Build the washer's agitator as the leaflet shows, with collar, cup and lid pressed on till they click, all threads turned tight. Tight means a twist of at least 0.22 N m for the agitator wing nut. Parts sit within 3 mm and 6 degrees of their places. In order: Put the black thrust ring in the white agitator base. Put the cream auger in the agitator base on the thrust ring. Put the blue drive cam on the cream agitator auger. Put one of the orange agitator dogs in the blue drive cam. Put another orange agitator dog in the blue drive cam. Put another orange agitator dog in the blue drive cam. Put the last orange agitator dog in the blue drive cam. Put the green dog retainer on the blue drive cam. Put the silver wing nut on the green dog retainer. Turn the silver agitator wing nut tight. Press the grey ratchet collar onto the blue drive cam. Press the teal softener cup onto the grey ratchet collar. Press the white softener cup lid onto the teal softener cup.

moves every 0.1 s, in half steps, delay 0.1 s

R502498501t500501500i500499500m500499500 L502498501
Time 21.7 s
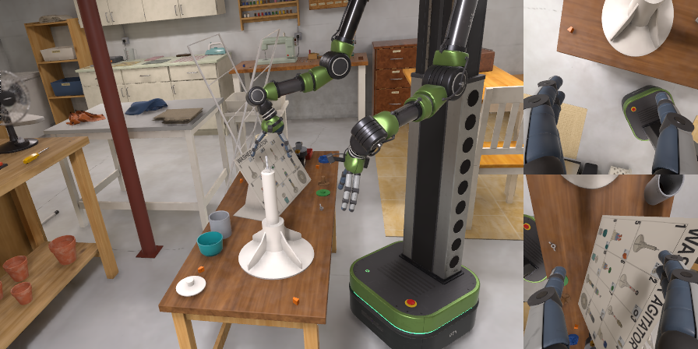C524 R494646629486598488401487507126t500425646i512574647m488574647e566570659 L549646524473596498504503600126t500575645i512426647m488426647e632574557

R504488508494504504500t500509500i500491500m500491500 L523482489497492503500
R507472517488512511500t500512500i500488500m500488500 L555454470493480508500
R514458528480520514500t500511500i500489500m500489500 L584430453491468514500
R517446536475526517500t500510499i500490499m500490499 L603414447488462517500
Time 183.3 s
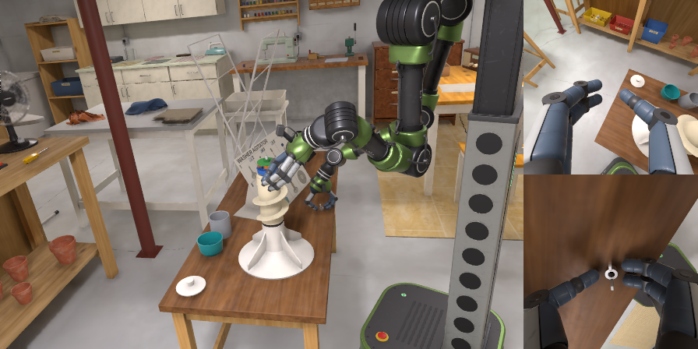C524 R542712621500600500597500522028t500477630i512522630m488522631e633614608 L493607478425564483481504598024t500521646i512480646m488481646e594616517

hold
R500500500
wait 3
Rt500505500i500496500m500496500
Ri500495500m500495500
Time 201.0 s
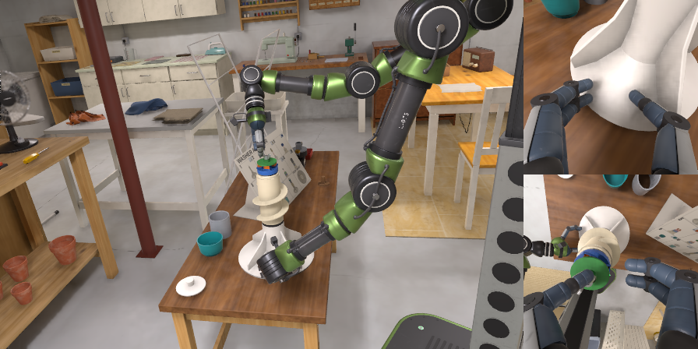C524 R487617556500600500492500600039t500469630i512526631m488526630e571567563 L489704519468564570591500542050t500535645i512467646m488467646e556612469

R551500486500480500500
R540502465500480500500t500502499
R521502450500480500500
R494504449500480500500t500499501 Lt500501502
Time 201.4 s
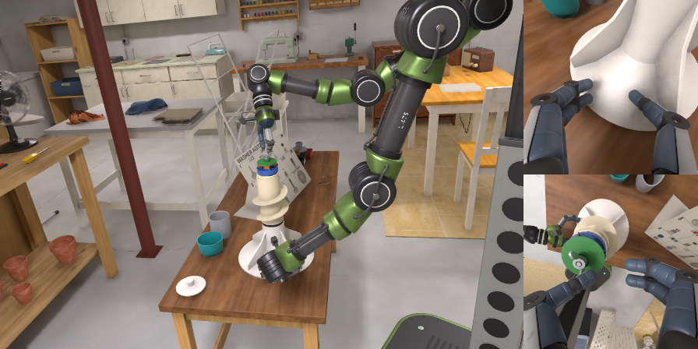C524 R494616556500600500482500598034t500475629i512526631m488526630e575574563 L489704519468564570591500541050t500534645i512467646m488467646e556612469

R475504455501482498500t500498501
R479502476t500497502
R493500489500492500500t500496502 Lt500502501
R503498499t500496502
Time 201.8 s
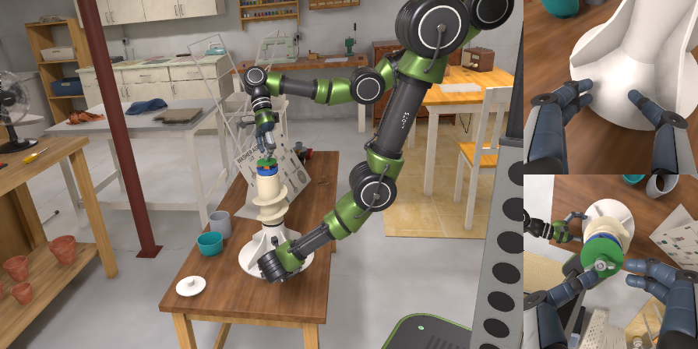C524 R492617550500600500473500596033t500476629i512526631m488526630e573570560 L489704519468564570591500541049t500534646i512467646m488467646e556612469

hold
Rt500498500
hold
Rt500501499
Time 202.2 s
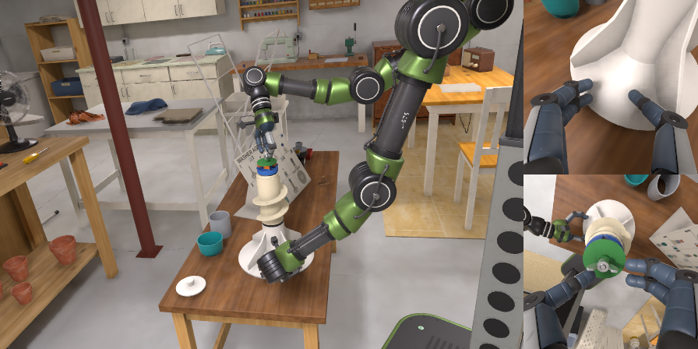C524 R492617549500600500471500596037t500472630i512526631m488526630e573571560 L489704519468564570591500541050t500534646i512467646m488467646e556612469

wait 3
R501500503 Lt500502500
hold
hold
R503500499500498500500t500508500i500495500m500492500
R502502494500496500500t500510500m500490500
R503502492500494500500t500505500i500495500m500494500
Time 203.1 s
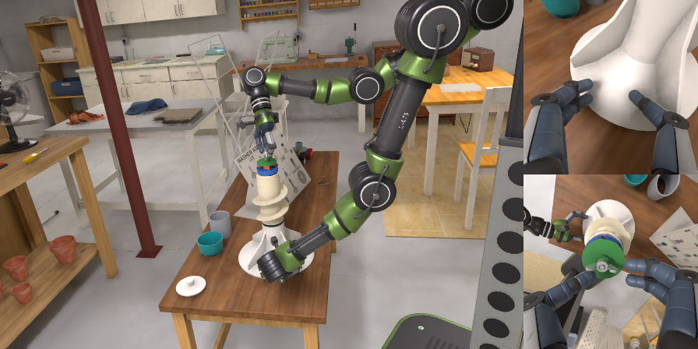C524 R492617549500600500471500596034t500474630i512525631m488525630e573571560 L489704519468564570591500541050t500534645i512467646m488467646e556612469

R501502492500492500500t500505500i500495500m500495500 Lt500501501
R501502492500492500500i500495500
R501502492t500503499i500499500m500498500
R503502492500512500500t500510495i500494497m500493497
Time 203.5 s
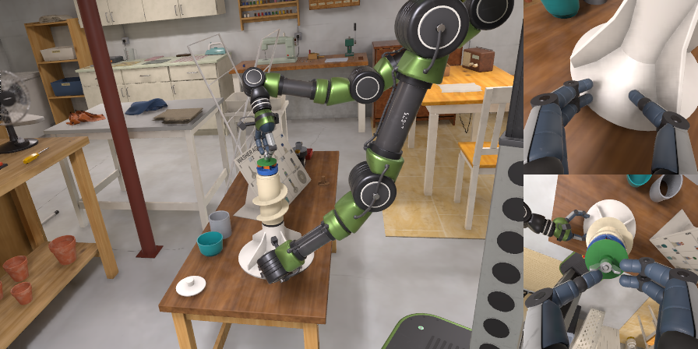C524 R492617548500600500467500595019t500482630i512519631m488517630e572570559 L489704519468564570591500541050t500534645i512467646m488467646e556612469

R502502494500530500500t500515490i500489494m500488494
R501502496500544500500t500499501i500498500m500500501
R501498498500552500500t500494504
R500498500500554500500t500492505i500504504
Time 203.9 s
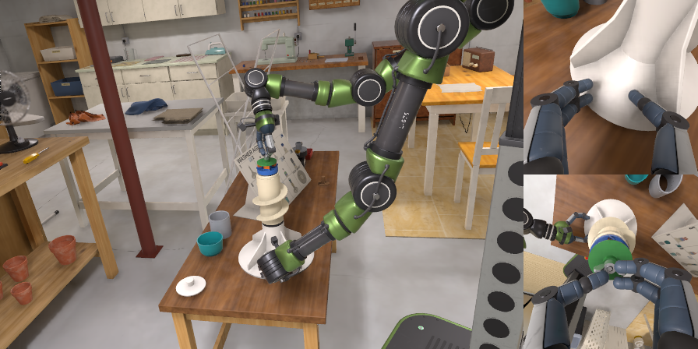C524 R493618547500600500477500597005t500489626i512513628m488509627e574573559 L489704519468564570591500541050t500534645i512467646m488467646e556612469

R501500498500556500500t500493504
R499500496500556500500t500494502i500503502
R499500496500556500500
R499500496499554502500t500497501
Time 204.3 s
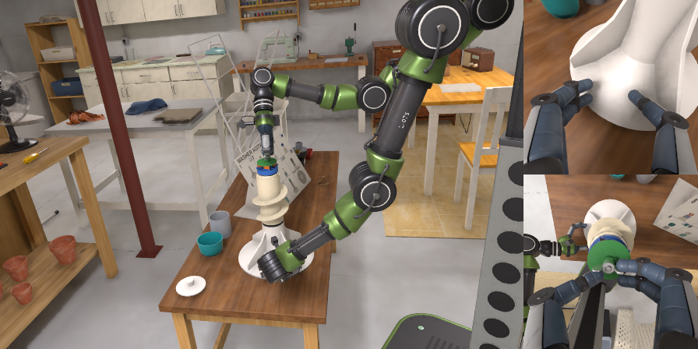C524 R493618547500600500506500600017t500482630i512516631m488515631e578578558 L489704519468564570591500541049t500534645i512467646m488467646e556612469

R499500497499554502500
R499500497499554502500t500499501
R499500497500554500500t500500501
R499500497500552500500t500501500
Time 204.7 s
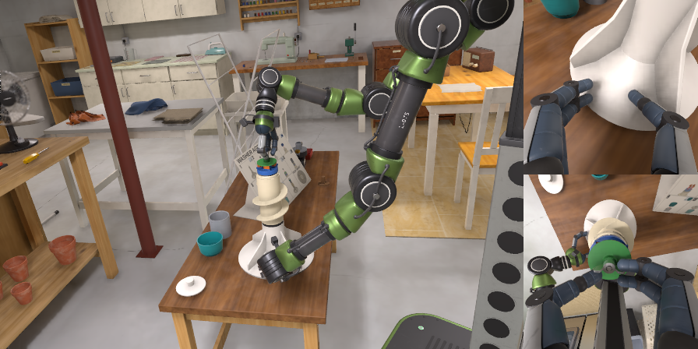C524 R493618546500600500534500594019t500480631i512517631m488516631e582584558 L489704519468564570591500541049t500534645i512467646m488467646e556612469

R498500499500548500500i500500499 Lt500502501
R498500499500544500500
R498500499500540500500t500501499i500499499
R498500499500540500500
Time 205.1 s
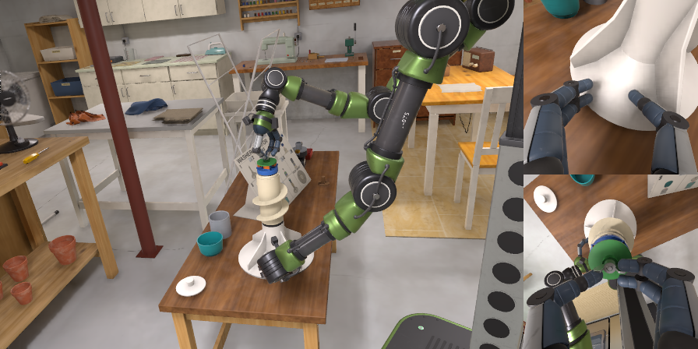C524 R492618546500600500557500582018t500482630i512518631m488516631e585587556 L489704519468564570591500542050t500534645i512467646m488467646e556612469

R497500501499540502500i500498499
R497500501499538502500
R499500502500534500500t500501499
R499500502500524500500i500497500
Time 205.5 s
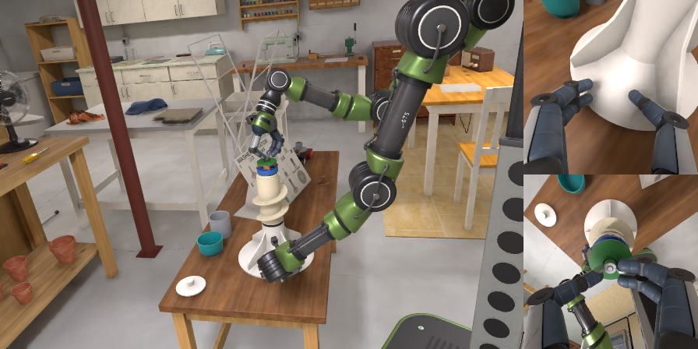C524 R492618545500600500573500569017t500482630i512517631m488516631e587589555 L489704519468564570591500542050t500534645i512467646m488467646e556612469

hold
hold
Ri500497499
Rt500502500
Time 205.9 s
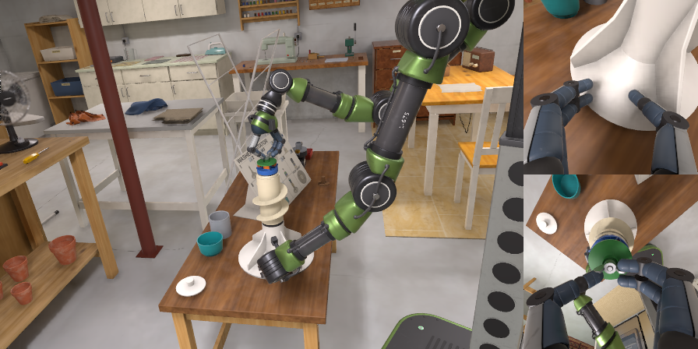C524 R492618545500600500579500562017t500482630i512517631m488516631e588590555 L489704519468564570591500542050t500534645i512467646m488467646e556612469

Ri500497499
R499500502500500500500t500502499 L504510501
R501500503500488500500t500502499i500496499 L504502501
R501500504500474500500 L504494501
R502498505500462500500t500502499 L504484501t500502501
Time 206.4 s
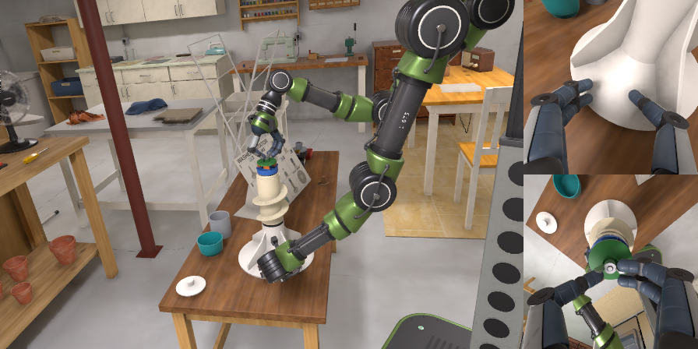C524 R492618545500600500577500564016t500483630i512517631m488516631e588590555 L489704519468564570591500542050t500534646i512467646m488467646e556612469

R502496505500456500500i500497498 L504472499t500502501
R505486504500456500500 L506458494t500500501
R507474504498462499500i500501500 L511450487t500499499
R505456504498474499500i500502501 L514446477t500498499
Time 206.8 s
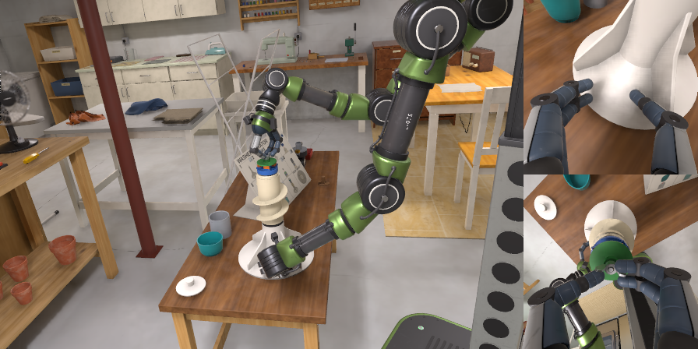C524 R492617546500600500560500580014t500484629i512513629m488516631e586588556 L489700519468565569591501542052t500536647i512467646m488467646e561614469

R504442501 L515448474
R504444499t500499500i500502501 L513456475
R504452499 L510466482
R504470499t500499501
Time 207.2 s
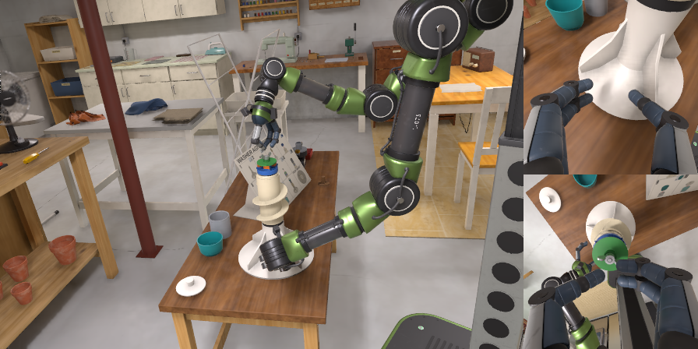C524 R492609546500600500554500584014t500484629i512515630m488516631e583585557 L491693515467565569591502542050t500534646i512467646m488467646e569615468

R504484501 L504488495
hold
hold
hold
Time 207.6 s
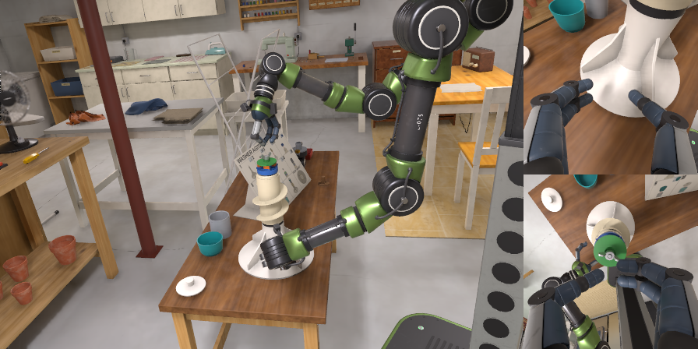C524 R492607546500600500554500584015t500483630i512516631m488516631e582583557 L492691514467565569591502542050t500534646i512467646m488467646e571615468

hold
hold
hold
R505498498
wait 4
R538480526497506509500 L484478492496498499500t500508500i500491500m500492500
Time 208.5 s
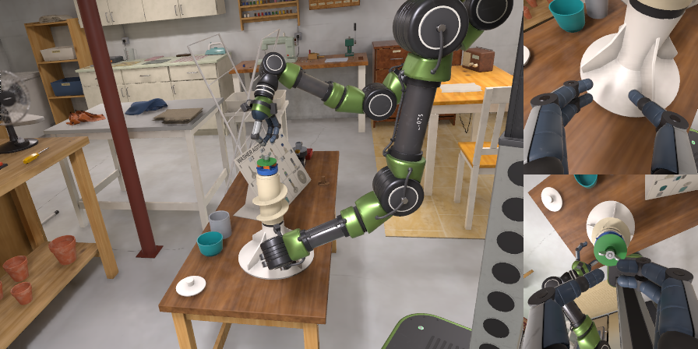C524 R492606546500600500553500584015t500483630i512516631m488516631e582583557 L492691514467564569591502542050t500534646i512467646m488467646e571615468

R574462551494514517500 L465458484493496496500t500517500i500483500m500483500
R610454574492520525500 L448440478492492493500t500524500i500476500m500476500
R626458583490524528500 L443434476492492493500t500520500i500479500m500479500
R633470586488524528500 L438432479490490492500
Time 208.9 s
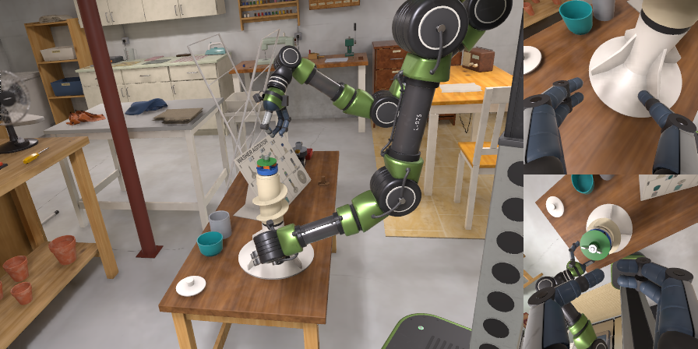C524 R502602553491600497559508580015t500483630i512516631m488516631e589591560 L486685512467567566590501544086t500552646i512449647m488449647e570615467

R634480589488526528500 L435432480490490492500
R633486588488524528500 L433432485491490490500
R634490589490526528500 L434430490491488490500
R634492589490526528500 L433430498490488492500
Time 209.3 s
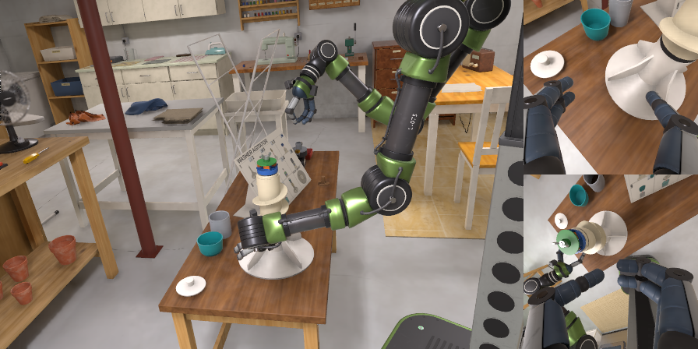C524 R522598567475596493567523571015t500483630i512516631m488516631e608604565 L476675509467572561587499549103t500560646i512440647m488441647e564614467

R634494589490526528500 L435430505488486492500
R634494589490526528500 L437430512488486492500
R634494589491526526500 L438430519488484492500
R633494588491526526500 L442430529488484492500
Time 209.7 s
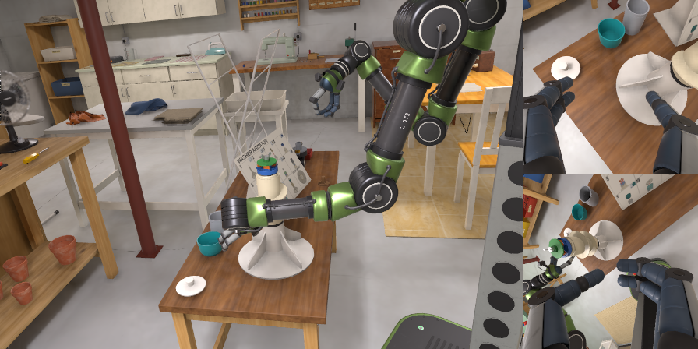C524 R541597581459591492571538560015t500483630i512516631m488516631e629612566 L465664509467577554584498555103t500560646i512440647m488440647e556612468

R633496586491526526500 L443430536488484492500
R633496586491526526500 L449432544488484492500
R634496584491526526500 L453434551487484494500
R635494582491528526500 L461434558487482494500
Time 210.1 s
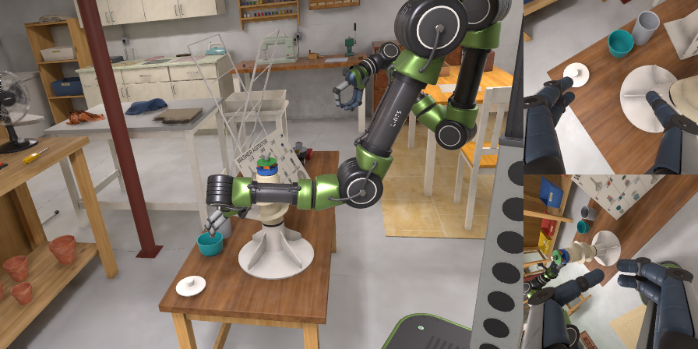C524 R561596595445583494572551547015t500483630i512516631m488516631e647616560 L456654514466582546578498562103t500560646i512440647m488440647e548609470

R635492580493528527500 L467436565487482494500
R638490577495530526500 L476438570487482494500
R640488573495532526500 L482440576489482496500
R642484568496534524500 L490442579489482496500
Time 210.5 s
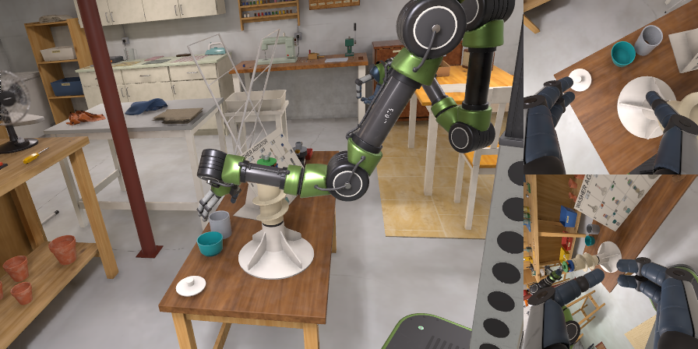C524 R582595608433574500569563534015t500483630i512516631m488516631e654616550 L451645524466587536572499569103t500560646i512440647m488440647e542606475

R643482564496536524500 L497446582487484495500
R645480558499536523500 L503448584487484495500
R646478555499536523500 L509452584487484495500
R648478551499536521500 L513454585488484498500
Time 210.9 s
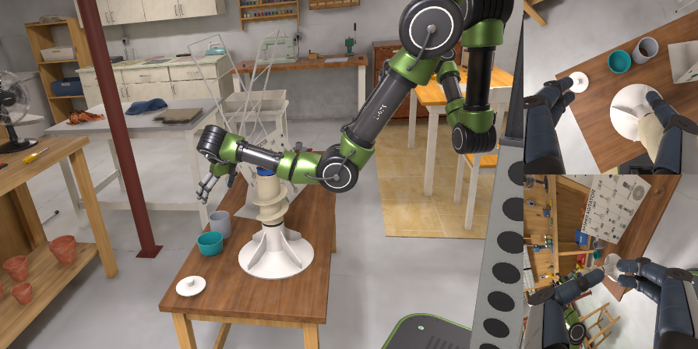C524 R603591618424564512565573520015t500483630i512516631m488516631e653616544 L450637536465590527565503576103t500560646i512440647m488440647e538603481

R641476546500536519500 L514456581488486498500
R605482534499526515500 L511468559492490499500
L507480534
R527496507
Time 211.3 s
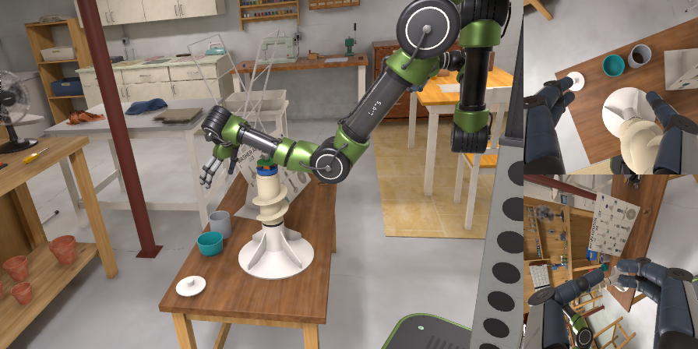C524 R623588626421557525560580509015t500483630i512516631m488516631e650616545 L451631548465592519560507580103t500560646i512440647m488440647e536601489

hold
hold
hold
hold
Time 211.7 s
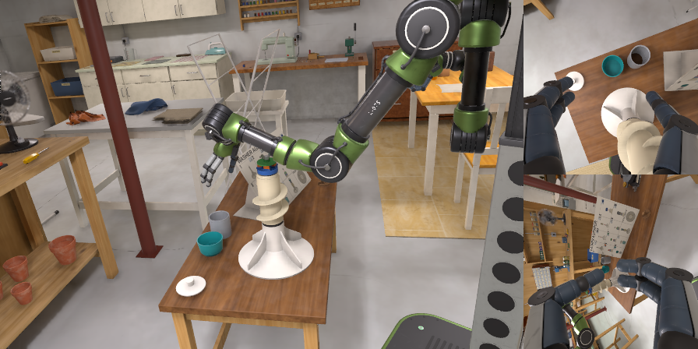C524 R624588626421556525559580508015t500483630i512516631m488516631e650616546 L451630549465592518559507580103t500560646i512440647m488440647e536600489

B501497502
B504492506
B508486510
R502502505 B511481514
R502502507500500500500 B513475518
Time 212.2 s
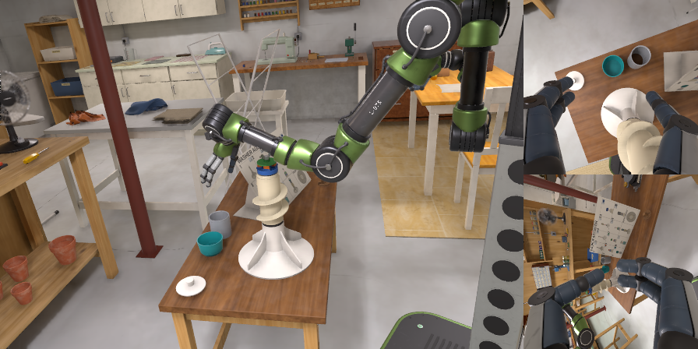C524 R623587629421556524559580509015t500483630i512516631m488516631e650616550 L451630549464592518558507581103t500560646i512440647m488440647e537600491

B516470523
B520465527
R504500499 B522460530
B525456533
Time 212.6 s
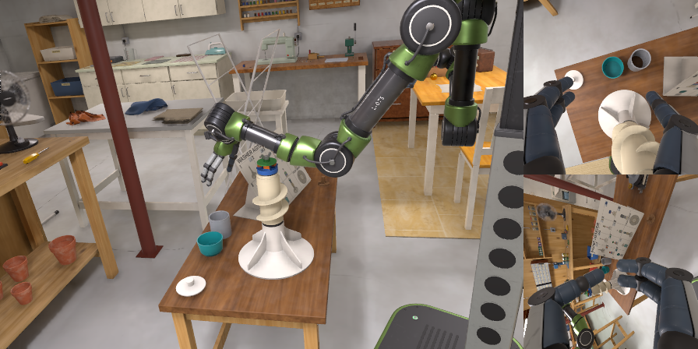C524 R617587642420556519559580513015t500483630i512516631m488516631e649616564 L450630551463592516553507585103t500560646i512440647m488440647e540600499

B527452536
B530448539
B531444542
B533441545
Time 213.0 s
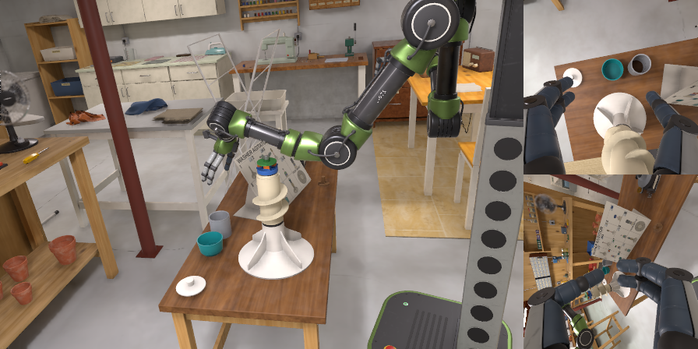C524 R605587662418556511557580519015t500483630i512516631m488516631e645616588 L449630554462592512544507590103t500560646i512440647m488440647e543600511

B535439546
B537437547
B538436549
B538435550
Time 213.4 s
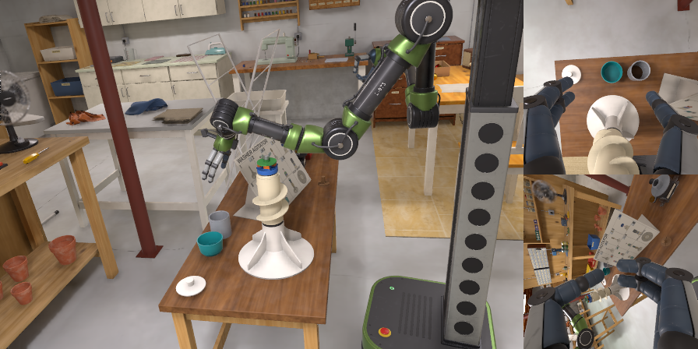C524 R588588686417556500554580526015t500483630i512516631m488516631e637616618 L447630558461592506532507595103t500560646i512440647m488440647e546600528

B538434550
B538434550
B538434550
B538435550
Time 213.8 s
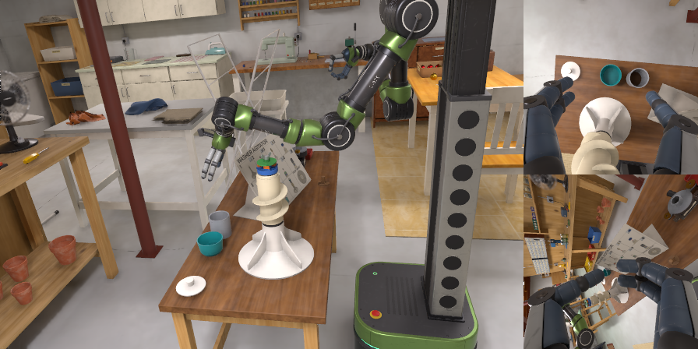C524 R565588709418556488550580534015t500483630i512516631m488516631e624616648 L444630562460592501517507598103t500560646i512440647m488440647e547600546

B537436549
B536439547
B534441545
B532443543
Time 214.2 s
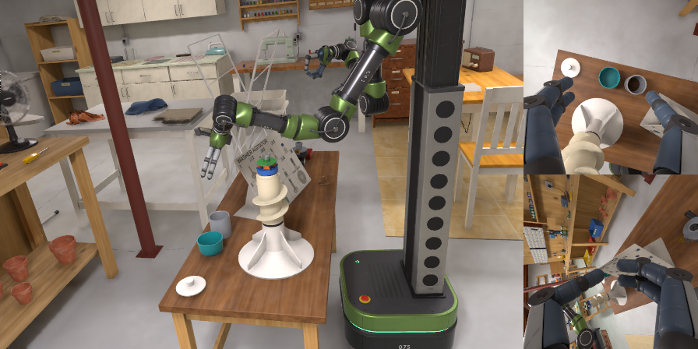C524 R540588728421556476545580540015t500483630i512516631m488516631e606616676 L441630565460592495503507600103t500560646i512440647m488440647e545600564

B530446541
B529450538
B526454535
B523458531
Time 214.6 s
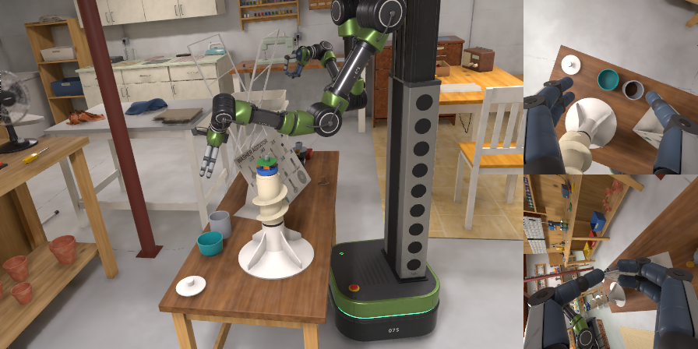C524 R517588740424556467539580545015t500483630i512516631m488516631e589616697 L438630568461592490491507599103t500560646i512440647m488440647e541600579

B521462528
B518467524
B515472521
B512478517
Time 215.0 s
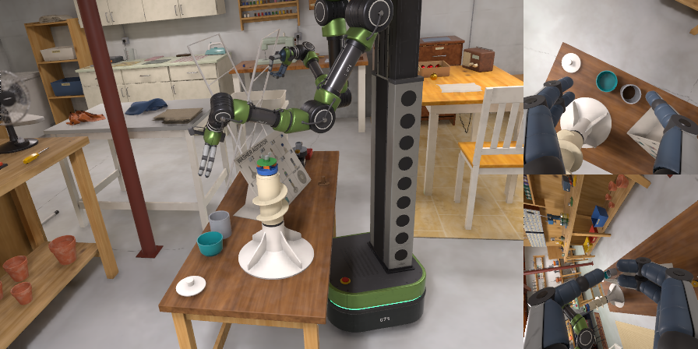C524 R499588748427556461535580548015t500483630i512516631m488516631e575616711 L436630569462592487483507598103t500560646i512440647m488440647e538600589

B509484512
B506490508
B503495504
hold
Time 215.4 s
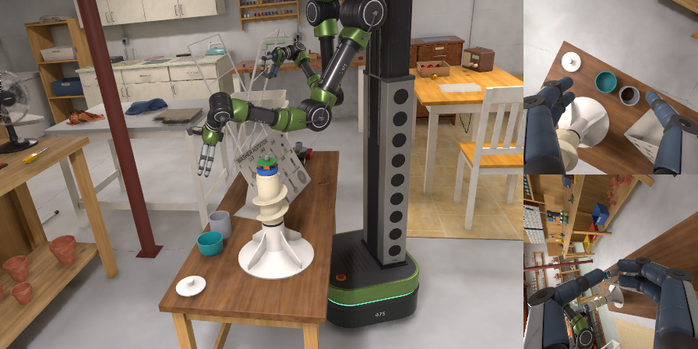C524 R491588751429556458534580550015t500483630i512516631m488516631e568616717 L434630570463592485479507598103t500560646i512440647m488440647e536600594

hold
hold
hold
hold
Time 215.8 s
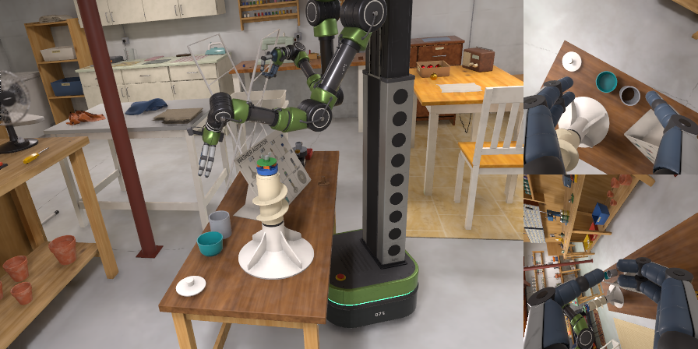C524 R491587750429556458533580550015t500483630i512516631m488516631e568616717 L435630569463592486479507598103t500560646i512440647m488440647e536600594

L506528496498496506500
L512560496497492514500
L518594515495490521500
L521610543495492526500
